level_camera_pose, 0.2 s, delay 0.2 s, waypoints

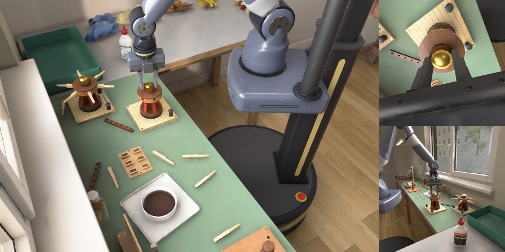R -130 696 869, 0 100 0, 97 0 23, 34. Base. Camera 833, 0 72 70, 100 -1 0
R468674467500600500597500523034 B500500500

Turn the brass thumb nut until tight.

R468674468500600500597500477000 B500501500
